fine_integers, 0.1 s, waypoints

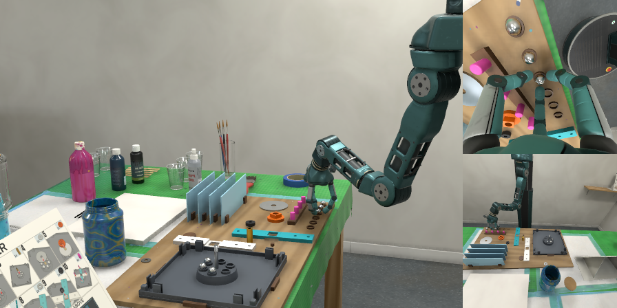R 438 -260 35, 0 0 -100, -63 77 0, 28, tips 0 -22 153, 19 11 153, -19 11 153. Base. Camera 5 1700 753, 34 -90 -25, -94 -35 -3
43827,-25984,3472,10571,-29556,62,2760,0,-2238,15251,1891,1092,15280,-1913,1104,15288,0,0,0

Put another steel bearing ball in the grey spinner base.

43826,-25988,3368,10572,-29554,64,1559,0,-1597,15253,1293,735,15286,-1315,748,15294,2,0,-1
